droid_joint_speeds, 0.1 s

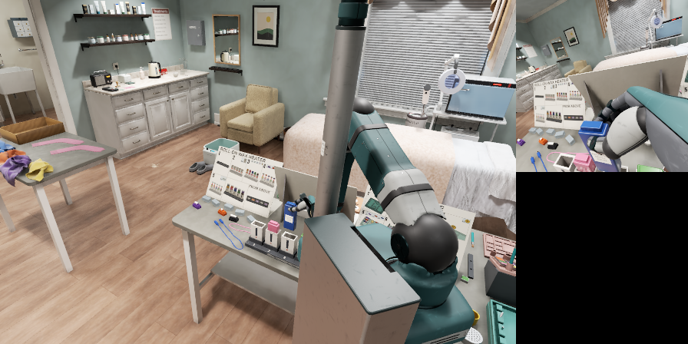R joints -89 56 120 -60 68, 37 576 273, -54 64 -55, 76 65 0, 19, tips 15 29 124, 21 63 125, 3 63 125. Torso joints 904. Base. Camera -381 -355 958, 25 85 -46, 96 -27 1

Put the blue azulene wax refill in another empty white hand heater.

[0.03, 0.35, -0.26, -0.12, 0.00, 0.96, 0.000, 0.000, 0.000, 0.000, 0.000, 0.000, 0.000, 0.000, 0.000, 0.001, 0.000, 0.000, 0.00]
